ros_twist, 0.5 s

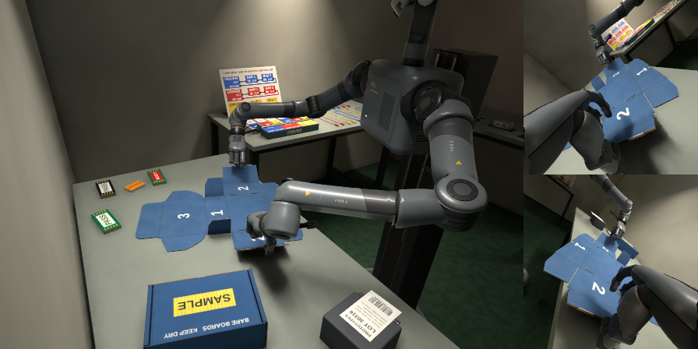R 563 -231 56, 4 21 -98, 13 97 21, 29, tips 17 15 108, 27 77 109, 6 44 75, -13 40 67. L 532 241 56, 6 -20 -98, -27 94 -21, 28, tips 17 -15 108, 27 -76 109, 6 -44 75, -13 -40 67. Base. Camera 643 953 644, -13 -88 -46, -99 13 3

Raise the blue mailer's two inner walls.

right_twist: {linear: {x: -0.013, y: 0.104, z: 0.040}, angular: {x: 0.12, y: -0.02, z: 0.23}}
right_gripper: {position: 0.024}
right_thumb: {thumb_x: -0.001, thumb_y: 0.001, thumb_z: 0.000}
right_index: {index_x: 0.000, index_y: 0.000, index_z: 0.000}
right_middle: {middle_x: 0.000, middle_y: 0.000, middle_z: 0.000}
right_ring: {ring_x: 0.000, ring_y: 0.000, ring_z: 0.000}
left_twist: {linear: {x: 0.000, y: -0.107, z: 0.041}, angular: {x: -0.12, y: -0.02, z: -0.22}}
left_gripper: {position: 0.024}
left_thumb: {thumb_x: 0.000, thumb_y: 0.000, thumb_z: 0.000}
left_index: {index_x: 0.000, index_y: 0.000, index_z: 0.000}
left_middle: {middle_x: 0.000, middle_y: 0.000, middle_z: 0.000}
left_ring: {ring_x: 0.000, ring_y: 0.000, ring_z: 0.000}
cmd_vel: {linear: {x: 0.000, y: 0.000}, angular: {z: 0.000}}
